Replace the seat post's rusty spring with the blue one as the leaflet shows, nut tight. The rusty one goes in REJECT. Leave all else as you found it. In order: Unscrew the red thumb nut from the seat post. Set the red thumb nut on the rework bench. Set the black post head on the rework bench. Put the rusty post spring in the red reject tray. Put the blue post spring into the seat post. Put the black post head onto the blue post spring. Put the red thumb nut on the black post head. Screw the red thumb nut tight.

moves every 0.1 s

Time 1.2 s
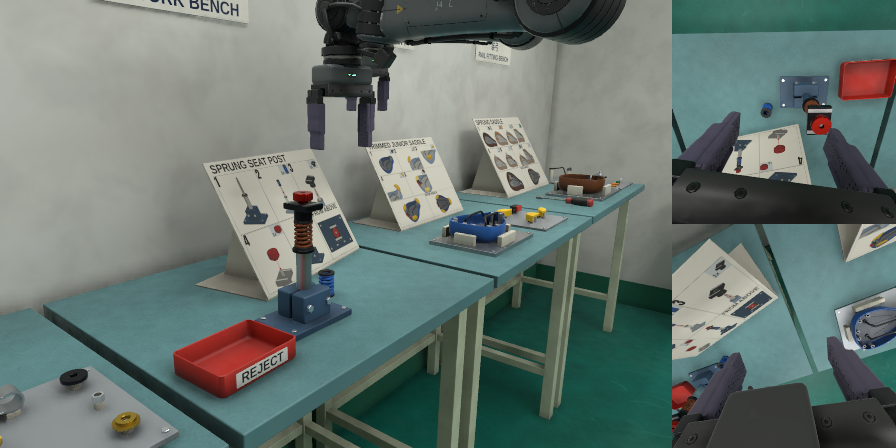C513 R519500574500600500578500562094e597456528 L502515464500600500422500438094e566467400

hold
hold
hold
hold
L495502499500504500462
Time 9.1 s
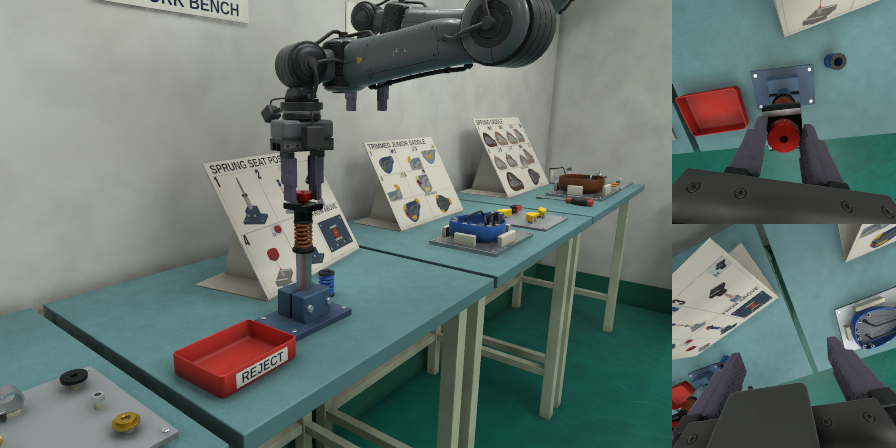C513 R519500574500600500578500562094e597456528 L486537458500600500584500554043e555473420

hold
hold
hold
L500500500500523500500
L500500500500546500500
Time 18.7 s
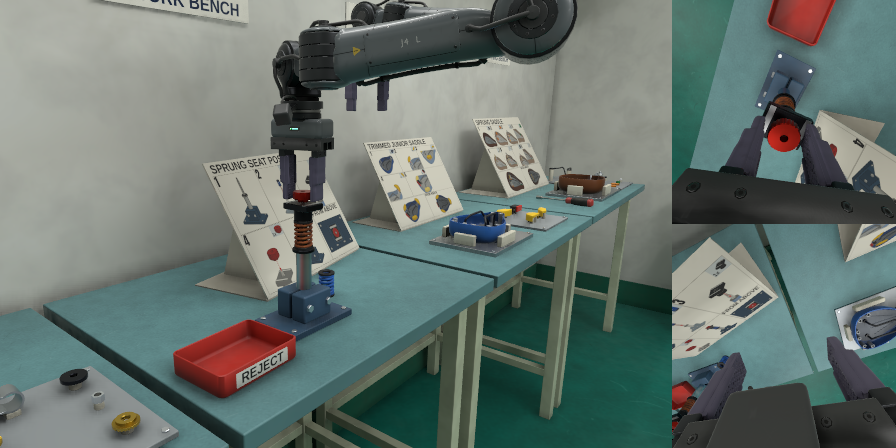C513 R519500574500600500578500562094e597455528 L486536458500600500415500552042e561472417

L500500500500554500500
L500500500500554499500
L501500500500554499500
L500500500500550500477
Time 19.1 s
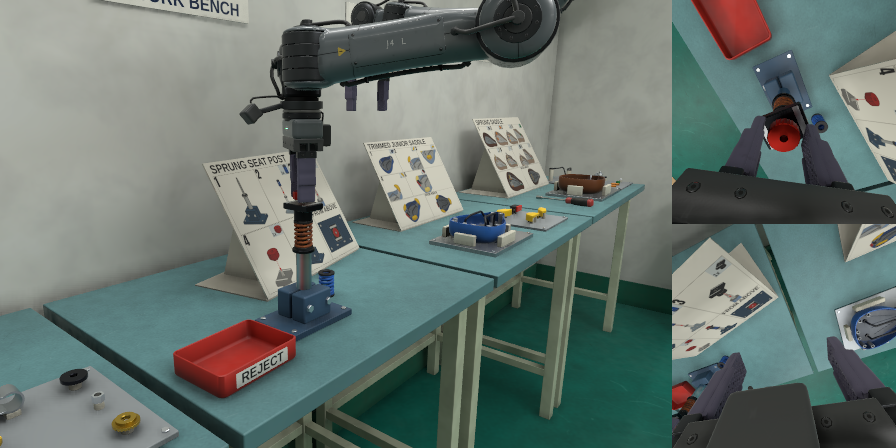C513 R519500574500600500578500562094e597455528 L486536458500600500481500598042e557473420

L500500499500532500500e497501502
L500500500500513500500
hold
L500500500500501500500
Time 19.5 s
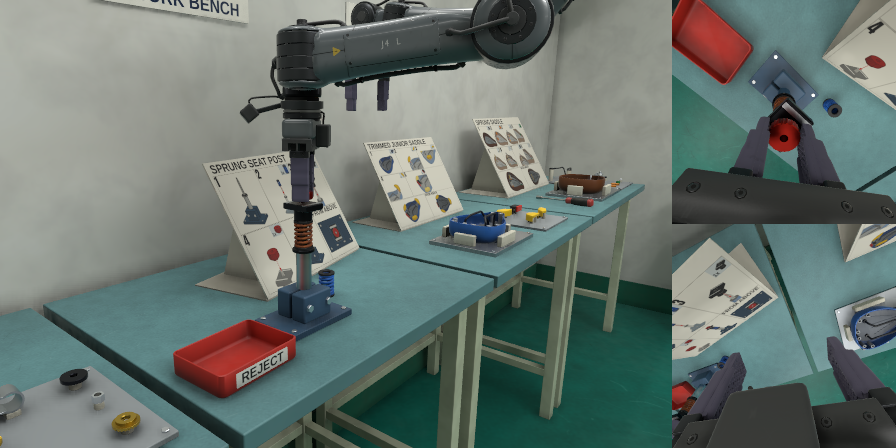C513 R519500574500600500578500562094e597456528 L486536458500600500512500599033e556473420

hold
hold
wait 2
L500500500500477500500
L500500500500453500500
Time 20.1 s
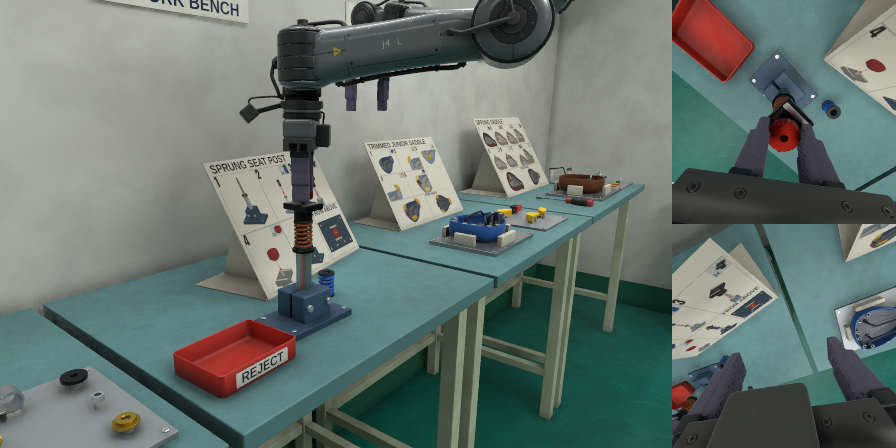C513 R519500574500600500578500562094e597456528 L486536458500600500498500600033e557473420

L500500500500446500500
L500500500500446500500
L500500500500446500500
L500500500500445500500
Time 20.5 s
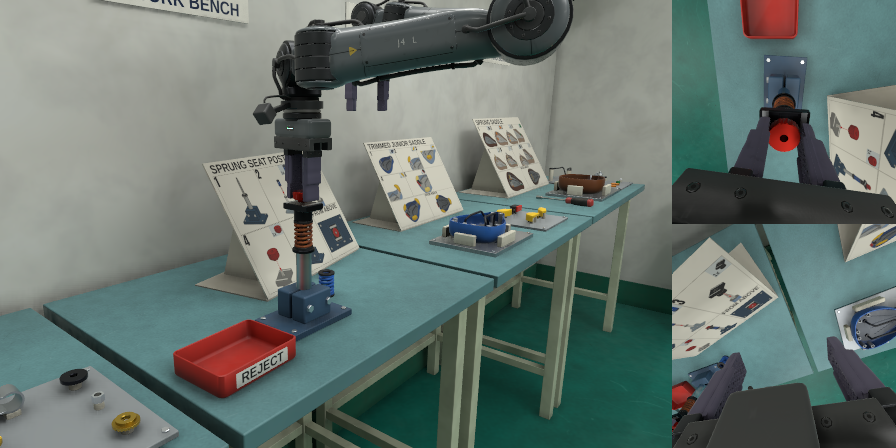C513 R519500574500600500578500562094e597456528 L486536458500600500432500574033e561472417

L500500500501445500500
L500500500501446500500
L500500500500446500500
L500500500500446500500
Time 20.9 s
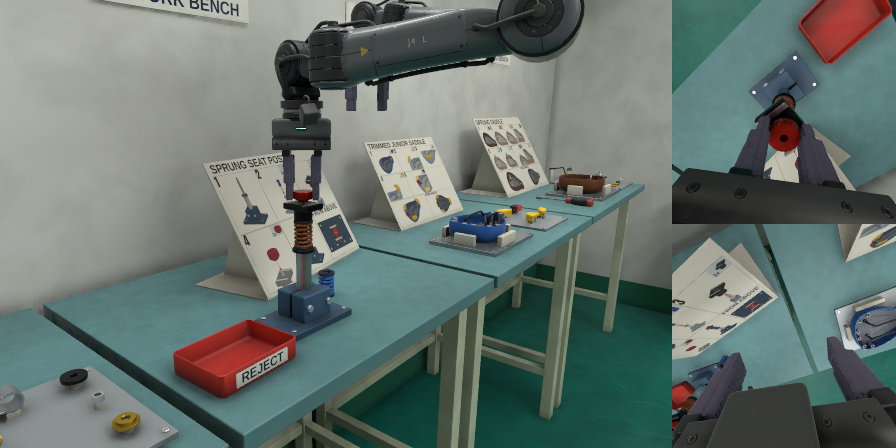C513 R519500574500600500578500562094e597456528 L486536458500600500401500489033e564471416

L500500500500446500500
L500500500500446500500
L500500500500446500500
L500500500500446500500
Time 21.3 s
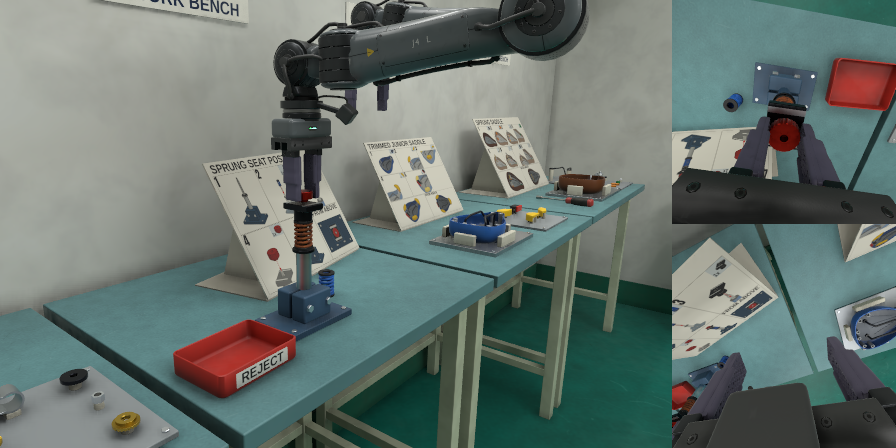C513 R519500574500600500578500562094e597456528 L486536458500600500441500419033e564471415

L500500500500446500500
L500500500500446500500
L500500500500446500500
L500500500500446500500
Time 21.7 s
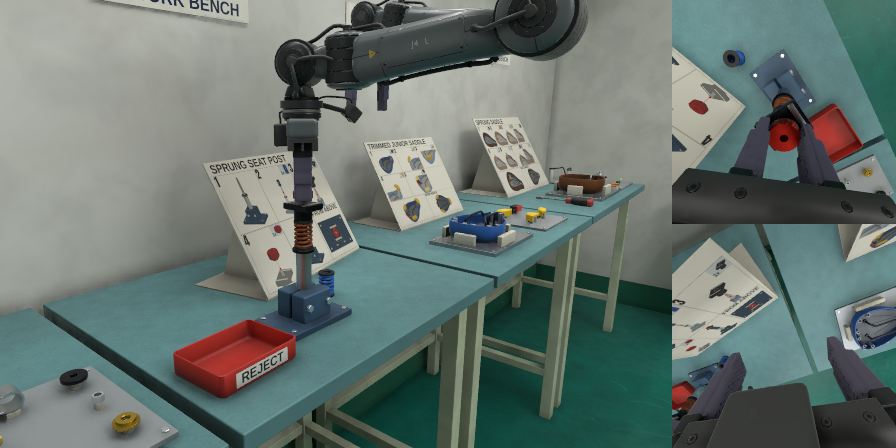C513 R519500574500600500578500562094e597456528 L486536458500600500520500402033e563471414

L500500500500445500500
L500500500500446500500
L500500500500446500500
L500500500500446500500
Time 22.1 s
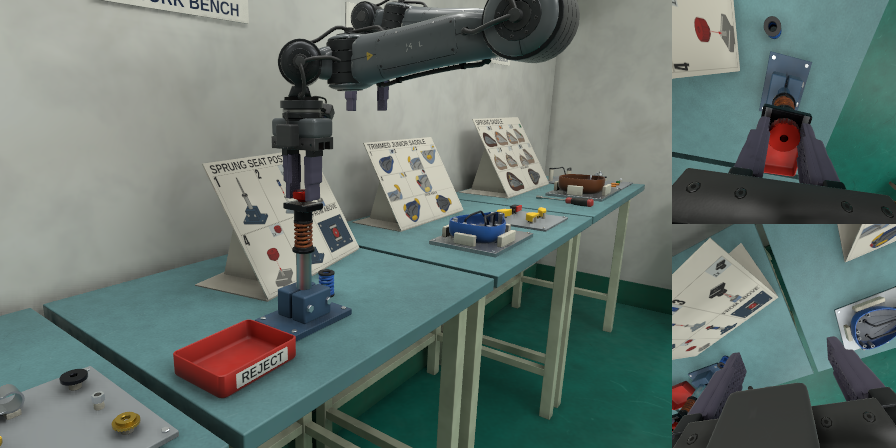C513 R519500574500600500578500562094e597456528 L486536458500600500586500449033e560472415

L500500500500446500500
L500500500500446500500
L500500500500445500500
L500500500500449500510e493501504
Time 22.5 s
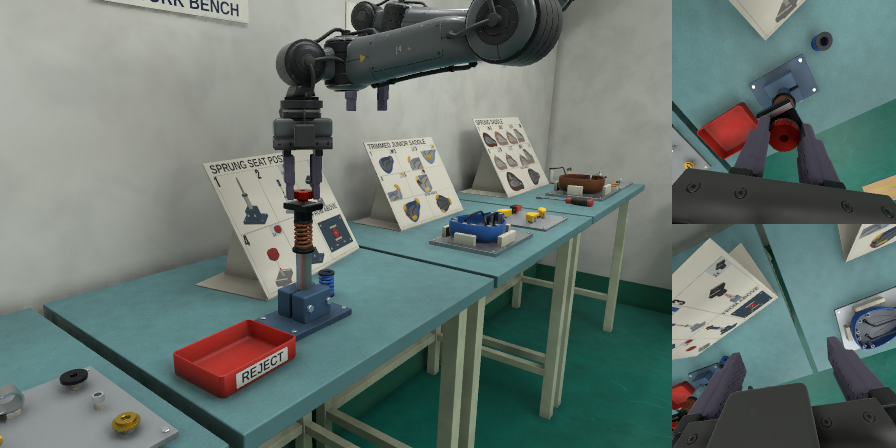C513 R519500574500600500578500562094e597456528 L486536458500600500596500529033e555473418

L500500500500469500500
L500500500500490500500
hold
hold
hold
